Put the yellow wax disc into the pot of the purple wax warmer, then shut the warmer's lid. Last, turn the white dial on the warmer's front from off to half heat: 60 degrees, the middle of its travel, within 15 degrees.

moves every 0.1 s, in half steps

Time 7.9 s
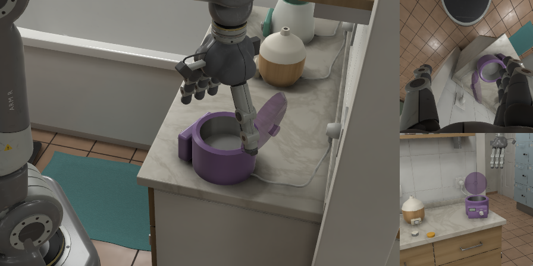C541 R515675466500600500450500586152t500408676i530590678m500590678r470590678e435581413

hold
Ri500503499r500503499
Ri500513494r500513494
Ri500520490r500520490
Ri500528482r500528482
Ri500522485r500522485
Ri500515489r500515489
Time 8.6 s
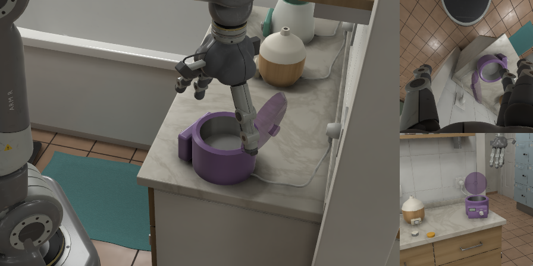C541 R515675466500600500450500586152t500407676i530613666m500590678r470613666e435581413

Ri500507494r500507494
hold
Rt500501500i500501499m500499500r500501499
R499506514500500498500t500509500m500491500
R495514538502500496500t500512500m500488500
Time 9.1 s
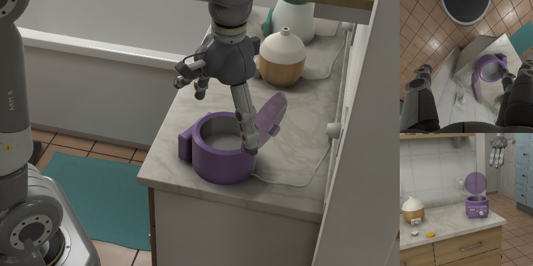C541 R515675467501600500450500587152t500410676i530621660m500587679r470621660e435581413

R491522564502500494500t500511500m500489500
R490530583505502492500t500509499m500490499
R489534591505502492500t500508499m500489499
R489534591505500492500t500507500m500489500
R489534593507500490500t500507500m500488500
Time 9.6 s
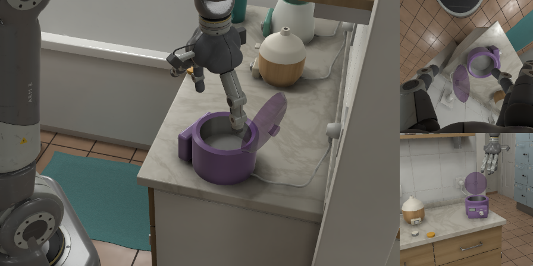C541 R512684489507600503451501587121t500425676i530623659m500569678r470623659e442582421

R489532593507502490500t500507500m500488500
R489532593507502490500t500508500m500488500
R489534593507500490500t500508500m500488500
R487534593507500490500t500508500m500488500
R489534591507502490500t500509500m500488500
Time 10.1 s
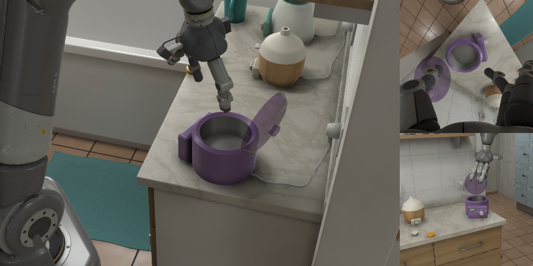C541 R509693515515599507452501588093t500435676i530623659m500551678r470623659e450586434

R489534591507502490500t500509500m500495500
R489534593505500490500t500510500m500495500
R489532593505500490500t500510500m500496500
R489534593507500490500t500510500
R491534594507500490500t500511500m500498500
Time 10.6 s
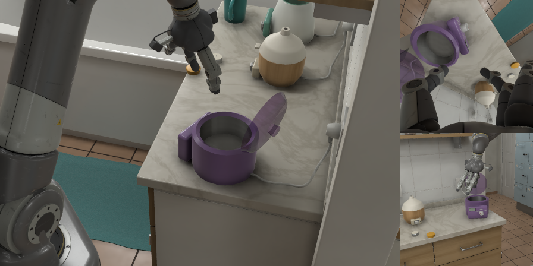C541 R506703541523597511454501589072t500448676i530623659m500542678r470623659e455594451

R491534594507502490500t500503499m500493499
R489534593507502490500t500512498i500499501m500479495r500499501
R489532593507500490500t500502500i500502498m500497500r500502498
R491532594507500490500t500503500m500507501
R491534594507500488500
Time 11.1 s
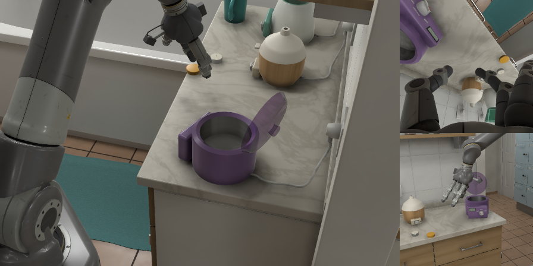C541 R503711564530594514455501589052t500456676i530622659m500531676r470622659e456607470

R491534594507500488500i500503497m500507501r500503497
R489534591507502490500
R491534592505502490500
R493534594505500490500i500504496r500504496
R491532592507500490500
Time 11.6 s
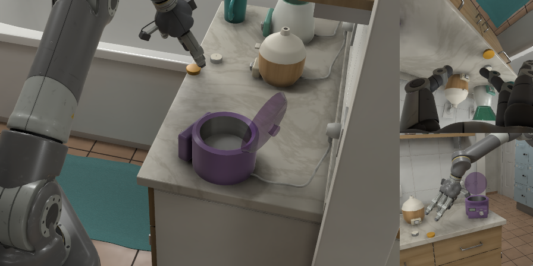C541 R500722593539591517457501590062t500456676i530622660m500541678r470622660e452627489

R491530586507500490500
R492528578507500490500
R495524568505500492500
R496518552504500494500
R500508524
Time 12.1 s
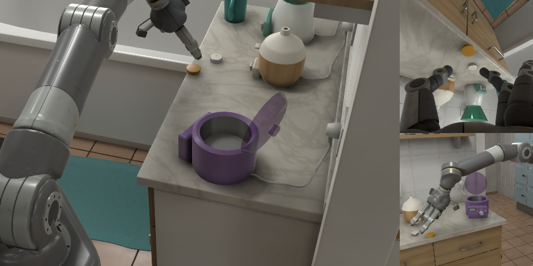C541 R498729613545587520458500591062t500456676i530622659m500541678r470622659e448655502

R500500506
hold
hold
R504522500
R506542500
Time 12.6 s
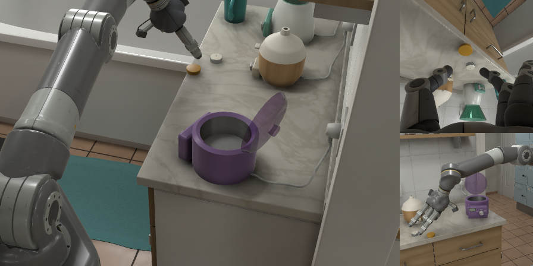C541 R498730613545587521458500591062t500456676i530622659m500541678r470622659e448656503

R508560503
R508562503
R506552500
R506536502
R504526502
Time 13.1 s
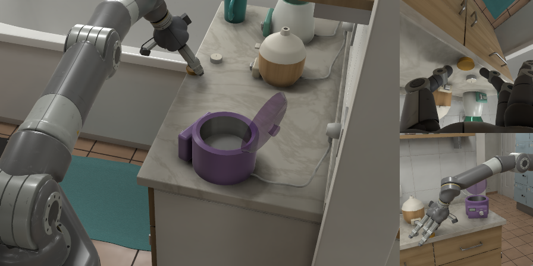C541 R500745614545587521458500591062t500456676i530622659m500541678r470622659e449666504

R502520500
R500508500
R500502500
hold
hold
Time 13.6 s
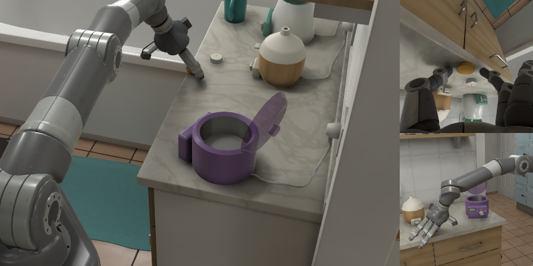C541 R500747614545587521458500591062t500456676i530622659m500541678r470622659e449668504

R502508500t500502500i500502498m500496499r500502498
R502512500t500510499i500500499m500485497r500500499
Rt500518497i500497503m500473493r500497503
R502512502t500523495i500494505m500469491r500494505
Rt500499501i500505496m500511503r500505496
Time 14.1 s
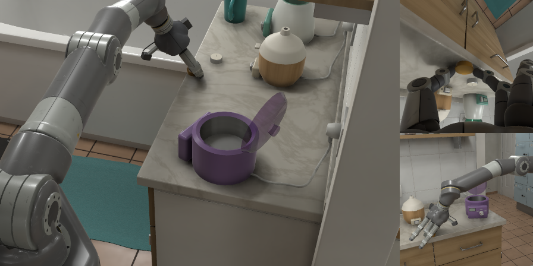C541 R500748614546586521458501591038t500463675i530618663m500524674r470618663e449670504

Rt500495501m500518504
Ri500505495m500520504r500505495
Rt500495501i500505496m500510501r500505496
Rt500502501m500495500
R498508498t500510501m500488500
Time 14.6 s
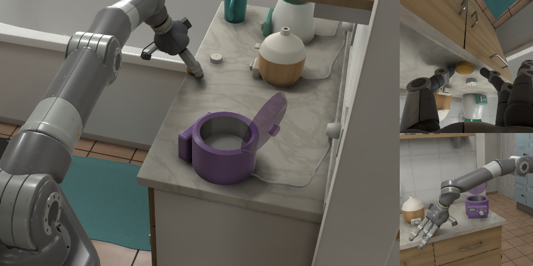C541 R500748614546586521457501590058t500461675i530621660m500541678r470621660e449670504

R496506498t500511501m500488500
Rt500503500m500497499
R496508502t500505499i500501499m500494498r500501499
Rt500507498i500496503m500490497r500496503
R498504500i500492507r500492507
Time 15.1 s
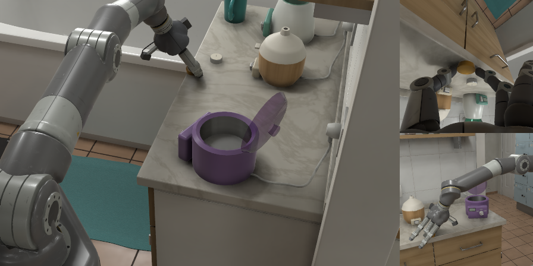C541 R500747614546586521458501591041t500466676i530621660m500530677r470621660e449668504

R500482500i500491507r500491507
R504456498i500493505m500493499r500493505
R509426487502504502500i500495504r500495504
R510420469500508504500i500494504r500494504
R512436449501516508500
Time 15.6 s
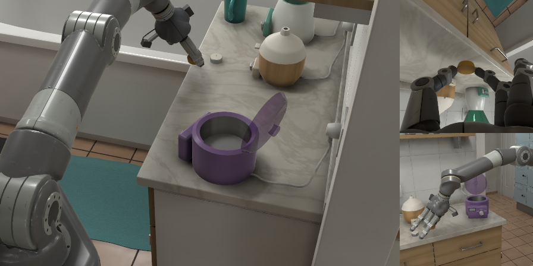C541 R501734611545587520460499592039t500467676i530610669m500530678r470610669e450654502

R513460429501526514500
R513472415501530516500t500507499i500497502m500491498r500497502
R511476411501532516500
R511476411501532516500
R511476411501532516500
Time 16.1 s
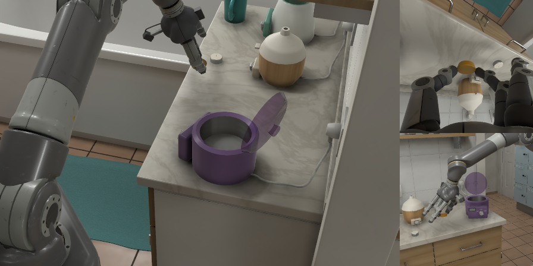C541 R504726588537592511487493599039t500468676i530605672m500530678r470605672e453629490

R511478409499530518500
R511478409499530518500
R513476411501532516500
R513476411501532516500
R511478411501530518500
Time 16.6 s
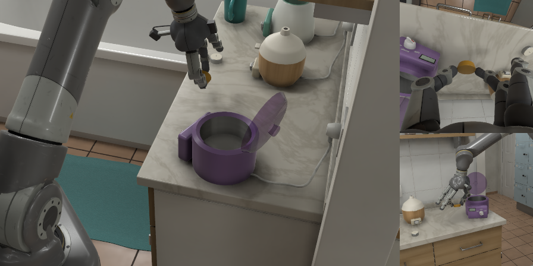C541 R507719563525597504517491598039t500468676i530605672m500530678r470605672e457612476

R513478411499532518500
R513476411499532516500
R513476411501530516500
R513478411501530516500
R515478411501532518500
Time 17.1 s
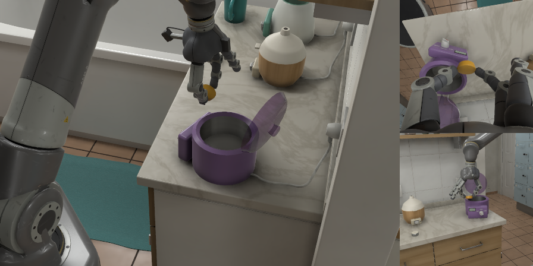C541 R510713537510599501546495589039t500468676i530605672m500530678r470605672e459600460

R517484413501530518500
R520492417499526514500
R527508438499516508500t500505499i500501499m500492498r500501499
R529524462t500504499i500502498m500493498r500502498
R519520483498500502500i500503498m500494498r500503498
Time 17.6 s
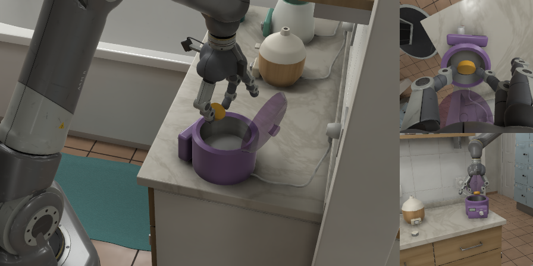C541 R516713518500600501562499578039t500467676i530605672m500530678r470605672e462596450

R508506495t500503499i500502498m500495499r500502498
hold
Ri500502498r500502498
R502504500
R508518495
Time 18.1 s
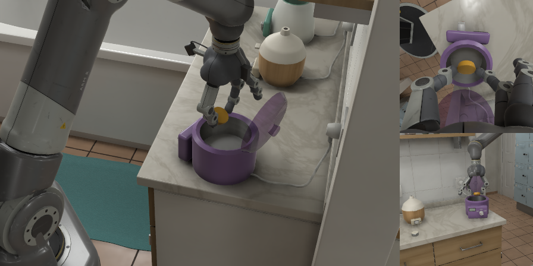C541 R517714518500600500562500578040t500467676i530608669m500530678r470608669e463597451

R513536489
R515548489
R513550491
R508544495i500501499r500501499
R502538496
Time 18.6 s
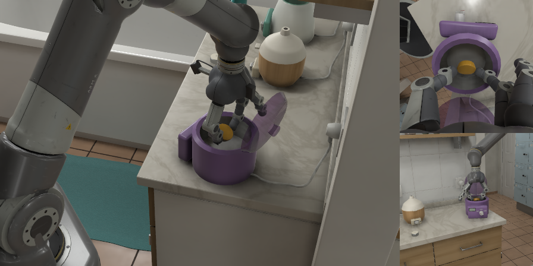C541 R520726515500600500562500578040t500467676i530609668m500530678r470609668e468600454

R500528498
R500522500
hold
R500502500
hold
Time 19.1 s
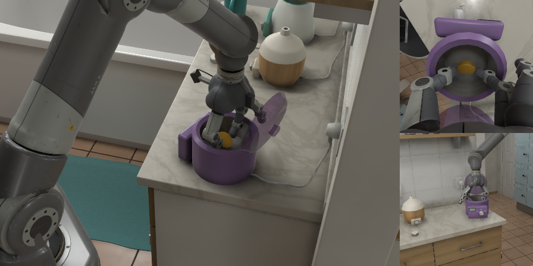C541 R520731515500600500562500578040t500467676i530610668m500530678r470610668e469602456

hold
Rt500502500m500498500
R500498500t500501500m500501500
R500496500t500498500m500502500
Rt500497500m500503500
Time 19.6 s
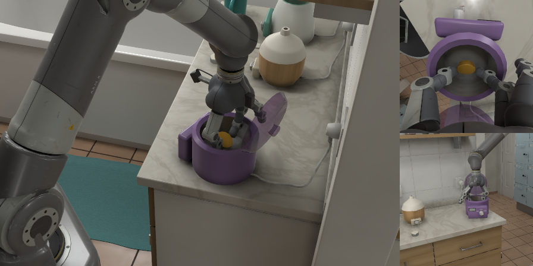C541 R520731515500600500562500578041t500466676i530610668m500531678r470610668e469602455

R500496500
R500492500
R500472502496500496500m500502500
R500448500493500489500m500502500
R504426496489500485500i500506496r500506496
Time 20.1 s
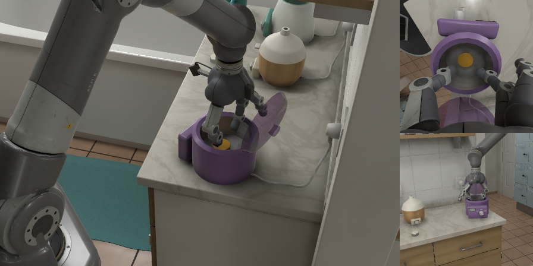C541 R521724515504600498562500578046t500464676i530610668m500533678r470610668e465599454

R513412489485500483500t500501500i500510494r500510494
R523410482485500483500i500512492r500512492
R530412476485500483500i500508494r500508494
R534412475485500483500i500504496r500504496
R536412475485500485500i500503497r500503497
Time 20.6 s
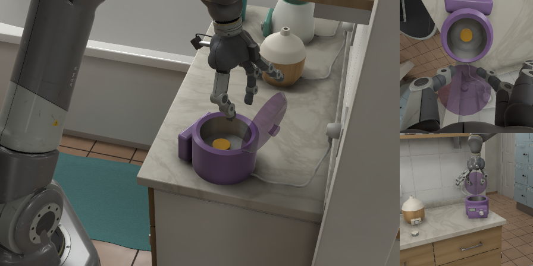C541 R526702511518597487562499579046t500464676i530622660m500534678r470622660e456593450

R534414473485500485500
R538418471485500483500i500505496r500505496
R549442462483500483500
R562470453485500483500
R564508453489500487500i500501499r500501499
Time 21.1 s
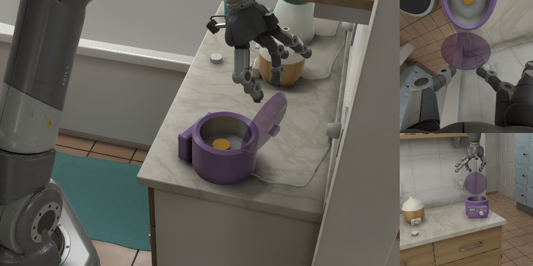C541 R538682502533591474562500579046t500464676i530625657m500534678r470625657e454592447

R551534458
R521552482502500502500
R491556507507500509500
R472548522507500511500
R464538529507500509500
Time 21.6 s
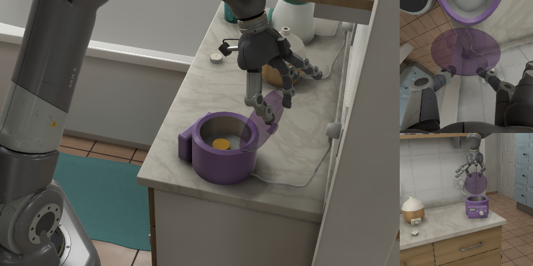C541 R544694497531591475562500578046t500465676i530625657m500534678r470625657e458594449

R466536527508500507500
R472532522506500506500
R481526515504500504500
R485520511
R492512505502500502500
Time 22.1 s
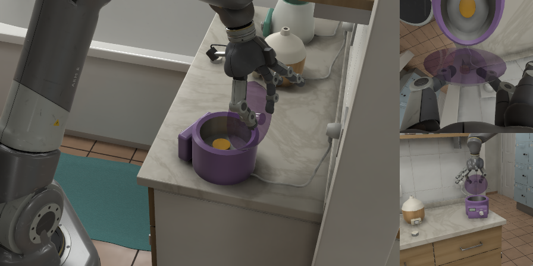C541 R537702503527594478562500578046t500465676i530625657m500534678r470625657e458595451

hold
hold
hold
Rt500505500m500495500
Rt500513500m500488500
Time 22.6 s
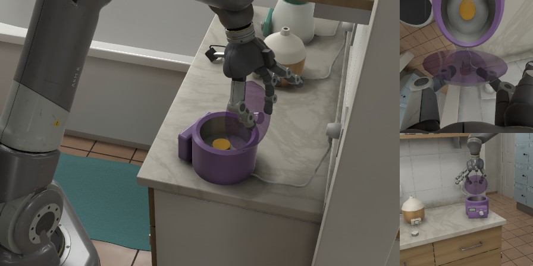C541 R537703503527594479562500578045t500465676i530625657m500533678r470625657e458595451

Rt500513500m500488500
Rt500512500m500488500
Rt500504498i500498502m500495498r500498502
Rt500507497i500495505m500490496r500495505
Rt500511494i500493506m500483492r500493506
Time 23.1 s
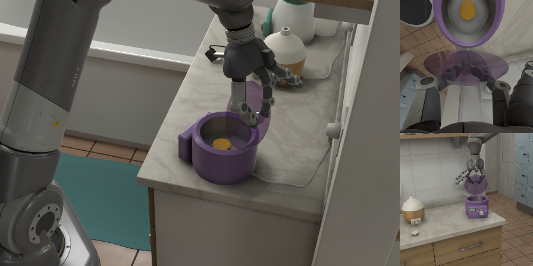C541 R537703503527594479562500578022t500476676i530624658m500521678r470624658e458595451

Rt500513495i500492507m500482493r500492507
R498498502t500515495i500492506m500481493r500492506
R487498509i500492506m500481493r500492506
R476500520i500492506r500492506
R466506527i500492505r500492505
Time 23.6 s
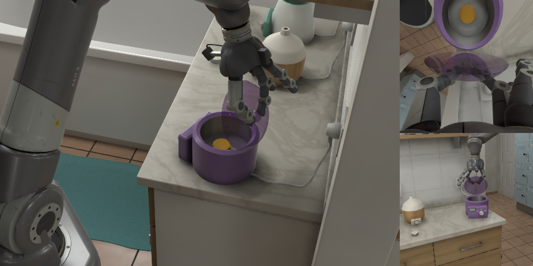C541 R534703505527594479562500578020t500477675i530612667m500520677r470612667e458595452

R461514531i500493504r500493504
R461522531i500497502r500497502
R466526527t500509497i500495503m500487496r500495503
R470532524t500508498i500494503m500489497r500494503
R474536522t500509497i500497502m500487495r500497502
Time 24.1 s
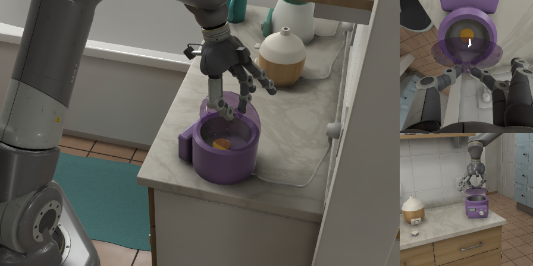C541 R524708513527594478562500579020t500477676i530603673m500520677r470603673e455597457

R481536517t500511496i500498501m500484494r500498501
R487532511t500512496i500498501m500482493r500498501
R493526508t500514495i500499500m500480492r500499500
R498520504i500499500r500499500
Ri500499500r500499500
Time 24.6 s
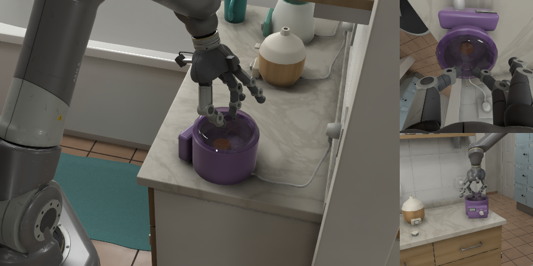C541 R520716516527594478562500578020t500477676i530600674m500520677r470600674e455599461

R504504498i500497501r500497501
hold
Ri500496501r500496501
Rt500510496i500498501m500485494r500498501
R504500498t500503499i500501500m500495499r500501500
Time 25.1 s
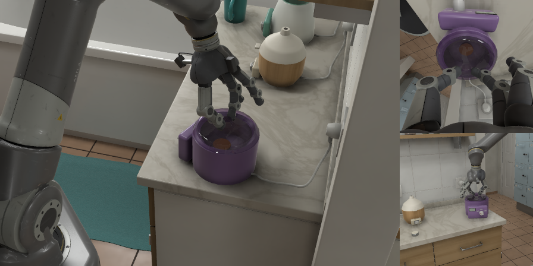C541 R519717517527594479562500578020t500477676i530595676m500520677r470595676e455599461

R504498498t500499500m500501500
Rt500498500m500502500
R502494498t500497500m500503500
R489480509498498496500t500496500m500504500
R468468524494498494500t500492500i500513492m500508500r500513492
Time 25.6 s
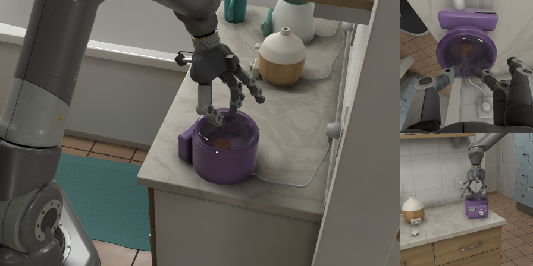C541 R520715517527594479562500578026t500474676i530598675m500523678r470598675e454599460

R439480537489498491500i500517490r500517490
R420502548487500491500t500495500i500516490r500516490
R412516551485500491500t500498500i500515489r500515489
R414522548485500491500i500511491r500511491
R425542540485500493500i500509493r500509493
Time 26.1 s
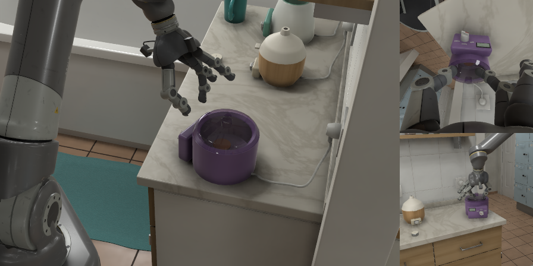C541 R501714528535588469561503579040t500467676i530617663m500530678r470617663e444604471

R443564532484498497500i500505496r500505496
R473586516488498501500
R496594502494500504500
R511574491498500504500i500501499r500501499
R515550487
